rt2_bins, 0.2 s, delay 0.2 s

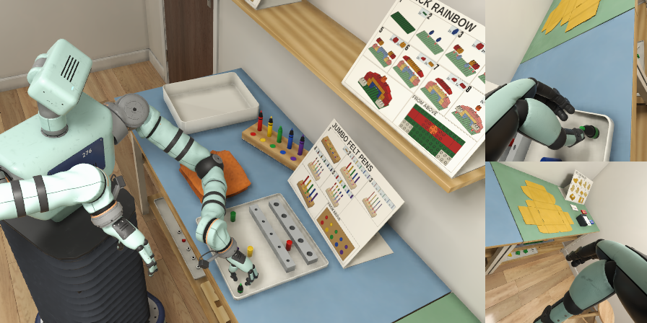R 478 -145 1187, 0 0 -100, 100 0 0, 81, tips 13 -10 103, 18 89 104, 3 90 105. L 571 143 846, 0 0 -100, -93 -37 0, 23, tips 12 -22 105, 18 -57 105, 3 -57 105. Base. Camera 1005 -553 2064, -41 62 -67, 81 58 5

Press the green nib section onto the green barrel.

0 128 128 128 128 128 128 0 128 128 128 128 128 128 128 128 128 127 128 124 128 128 128 181 128 128 128 128 128 128 128 128 128 128 128 128
